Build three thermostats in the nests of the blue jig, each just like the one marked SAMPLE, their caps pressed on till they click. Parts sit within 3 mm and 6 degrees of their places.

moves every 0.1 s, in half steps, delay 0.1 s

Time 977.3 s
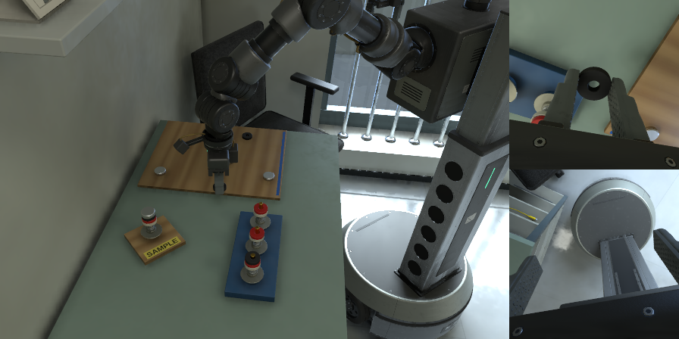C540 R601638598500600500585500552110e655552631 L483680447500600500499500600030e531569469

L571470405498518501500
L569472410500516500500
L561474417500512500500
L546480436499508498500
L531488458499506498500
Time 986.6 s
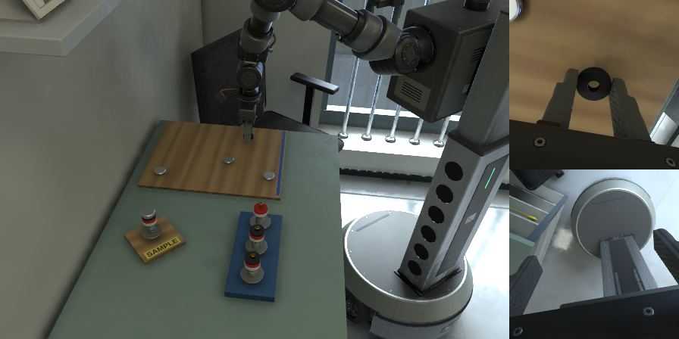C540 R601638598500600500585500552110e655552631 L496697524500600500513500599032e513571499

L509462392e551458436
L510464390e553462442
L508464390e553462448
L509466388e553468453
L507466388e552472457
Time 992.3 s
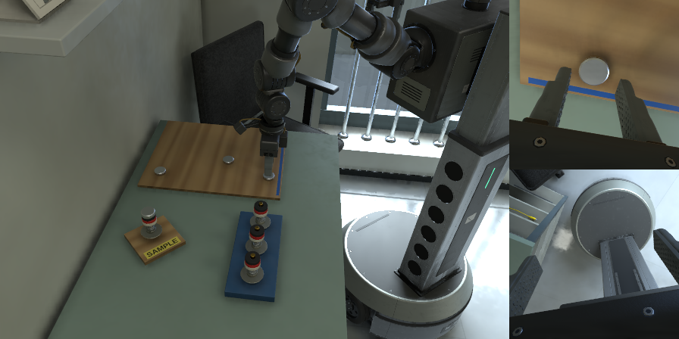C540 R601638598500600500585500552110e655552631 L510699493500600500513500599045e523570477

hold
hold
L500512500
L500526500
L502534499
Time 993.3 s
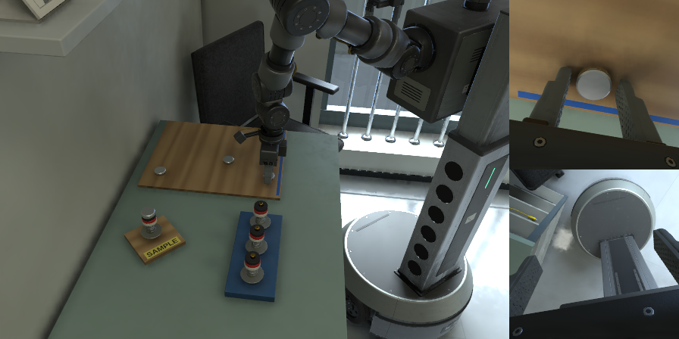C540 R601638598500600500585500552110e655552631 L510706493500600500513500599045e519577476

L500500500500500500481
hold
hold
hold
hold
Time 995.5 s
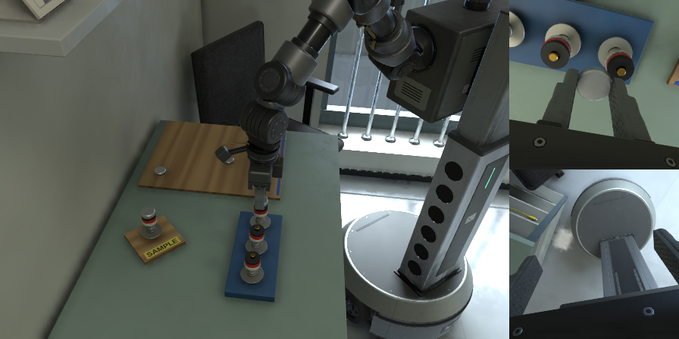C540 R601638598500600500585500552110e655552631 L502674429500600500513500599032e543564462

L483484387
L485490397
L489502425
L494510455
L497510482
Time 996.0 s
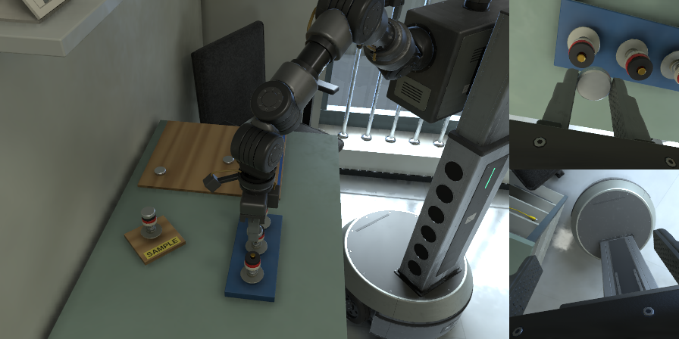C540 R601638598500600500585500552110e655552631 L498672405500600501513499599032e540575454

hold
hold
hold
hold
L500510500
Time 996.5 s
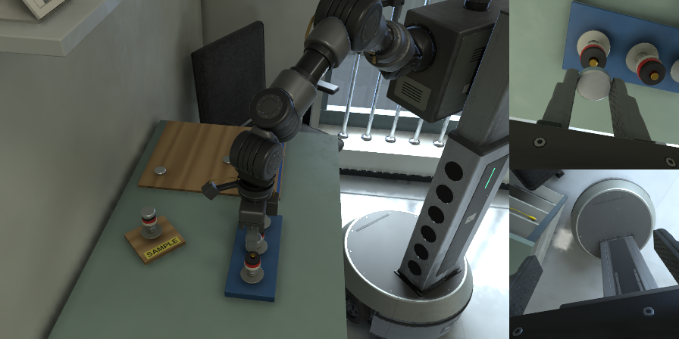C540 R601638598500600500585500552110e655552631 L498673404500600500513500599032e540576454

L500522500
L500542500
L500552500
L500544500
L500530500
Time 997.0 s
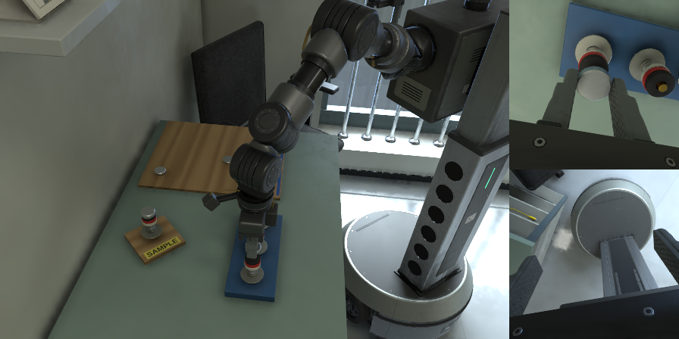C540 R601638598500600500585500552110e655552631 L498683404500600500513500599032e539581452

L503516501
L501512502
hold
L500504500
hold
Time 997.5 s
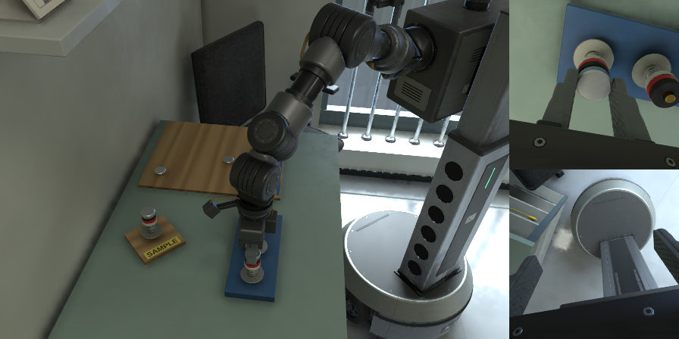C540 R601638598500600500585500552110e655552631 L498685404500600500513500599032e538583451

hold
hold
L500498500500500500510
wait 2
L503500501
hold
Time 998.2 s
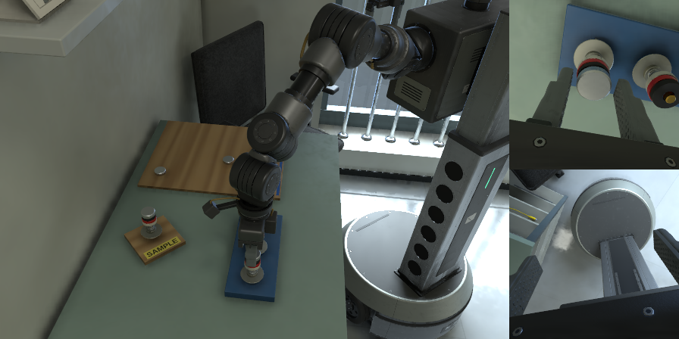C540 R601638598500600500585500552110e655552631 L498685404500600500513500599042e538583451

hold
hold
L500492500
L500488500
L500484500
L500484500
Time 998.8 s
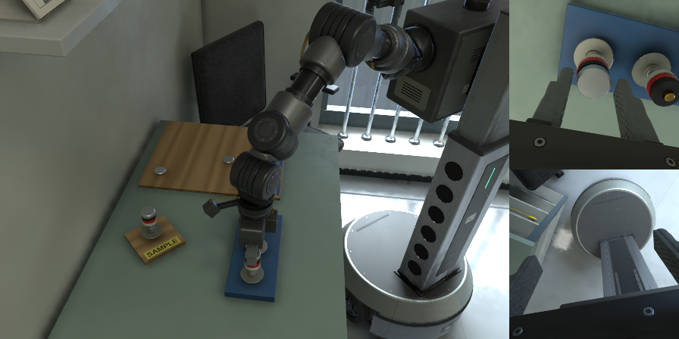C540 R601638598500600500585500552110e655552631 L498684404500600500513500599042e538582451

hold
hold
hold
L500500500500500500460
L500500500500500500460
L500498500500500500460
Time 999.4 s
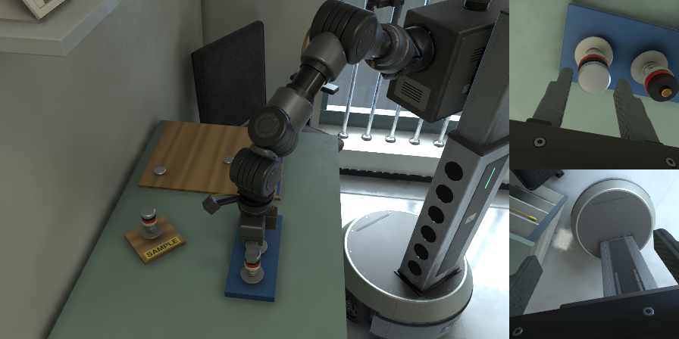C540 R601638598500600500585500552110e655552631 L498682404500600500513500599033e539581452

hold
hold
L503500501
L503502501
L500508500
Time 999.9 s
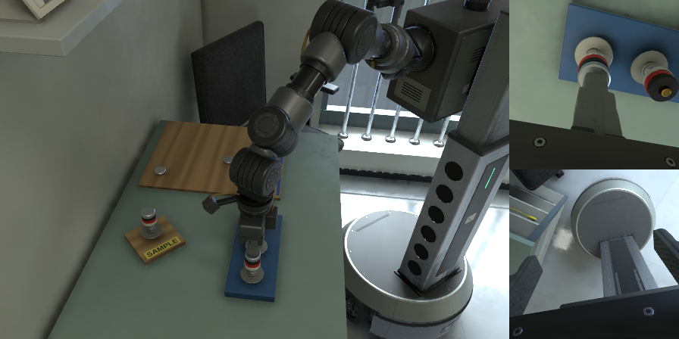C540 R601638598500600500585500552110e655552631 L498682404500600500513500599000e539581452

L500514500
L500518500
L500520500
L500528500
L500532500
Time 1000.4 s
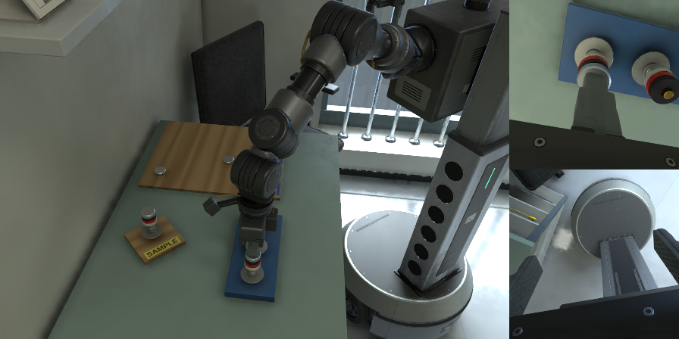C540 R602638598500600500585500552110e655552631 L498684404499600499513501599000e538583451

hold
L499530503
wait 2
L499516503
L499498503503500497540
L498462505501500497540
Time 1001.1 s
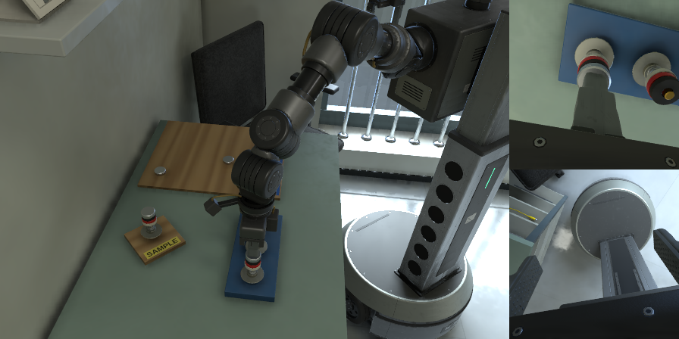C540 R602639598500600500585500552110e655552631 L498684404499600499513501599000e538582451

L499424513500500500540
L497398537500500500530
L495402566
L489428590
L482458605
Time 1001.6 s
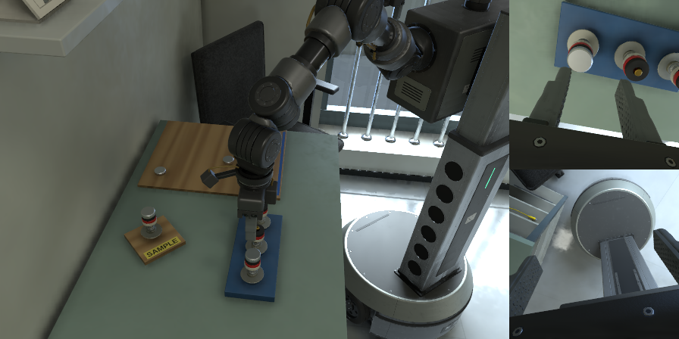C540 R601638598500600500585500552110e655552631 L497664415500600500513500599045e541566461

L479484617
L481500620
L483512621
L484520617
L483530615
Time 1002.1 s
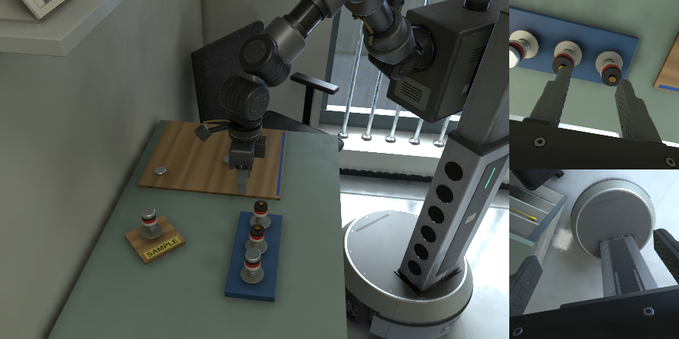C540 R601638598500600500585500552110e655552631 L492663441500600500513500599045e540557474

L483536613
L483542615
L484542613
L484546613
L483548609
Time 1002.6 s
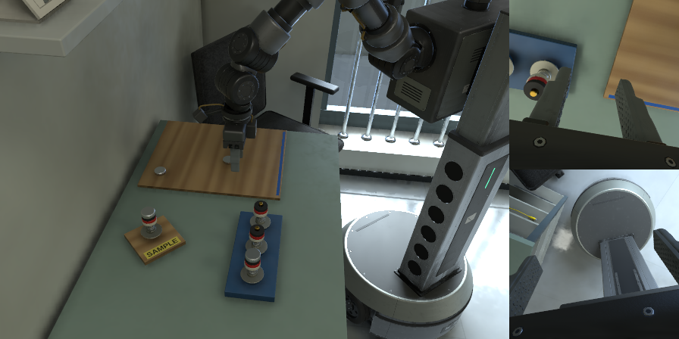C540 R601638598500600500585500552110e655552631 L487674471500600500513500599045e533558481

L483554609e451526535
L484556606
L484560606
L485560604
L487562597
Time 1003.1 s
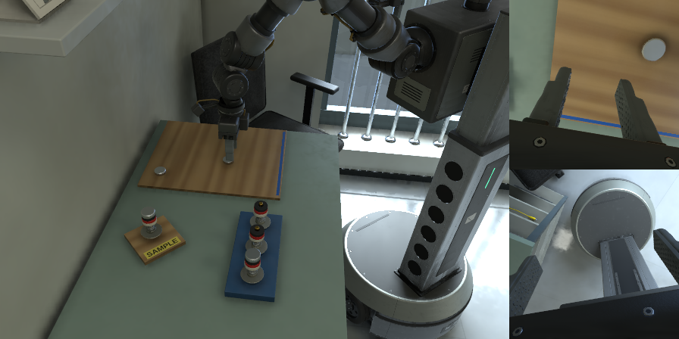C540 R601638598500600500585500552110e655552631 L483687495500600500513500599045e520566490

L488560583
L491550557
L495536534
L499518513501500502500
hold
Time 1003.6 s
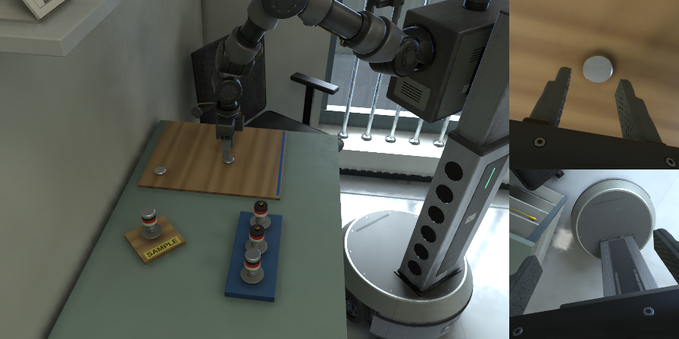C540 R601638598500600500585500552110e655552631 L481699511500600500513500599045e511576494

hold
hold
hold
L500512500
L500526500
